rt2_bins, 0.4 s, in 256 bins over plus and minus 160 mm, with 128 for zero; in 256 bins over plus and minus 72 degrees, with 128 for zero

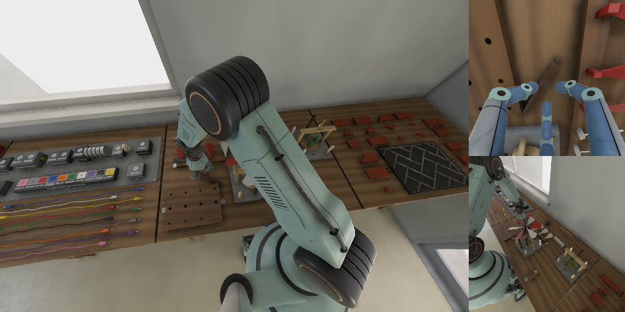R 388 314 49, 0 0 -100, 84 -54 0, 34, tips 0 -25 147, 21 12 146, -22 12 146. Base. Camera 35 200 754, 51 -7 -86, -15 -99 0

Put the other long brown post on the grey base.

0 129 128 106 128 128 128 195 128 128 128 128 128 128 128 128 128 128 128 128
